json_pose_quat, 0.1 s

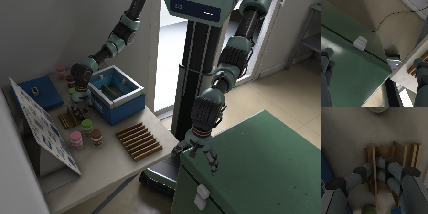R 497 -385 893, 11 -6 -99, 86 -49 12, 0, tips 0 -10 146, 12 7 147, -12 7 147. L 656 238 1086, 0 0 -100, 0 -100 0, 126, tips 0 75 145, 12 -74 147, -12 -74 147. Base. Camera 1222 328 1806, -70 -28 -66, -43 90 7
{"right": {"position": [0.497, -0.385, 0.893], "rotation": [0.055, 0.863, 0.502, 0.030], "gripper": 0.000, "thumb": [0.000, -0.010, 0.146], "index": [0.012, 0.007, 0.147], "middle": [-0.012, 0.007, 0.147]}, "left": {"position": [0.656, 0.238, 1.086], "rotation": [0.001, -1.000, 0.000, 0.001], "gripper": 0.126, "thumb": [0.000, 0.075, 0.145], "index": [0.012, -0.074, 0.147], "middle": [-0.012, -0.074, 0.147]}, "base": [0.000, 0.000, 0.000]}

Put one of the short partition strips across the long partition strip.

{"right": {"rotation": [0.056, 0.862, 0.503, 0.030], "thumb": [0.000, 0.007, 0.138], "index": [0.012, -0.005, 0.141], "middle": [-0.012, -0.002, 0.142]}, "left": {"position": [0.656, 0.237, 1.086]}}
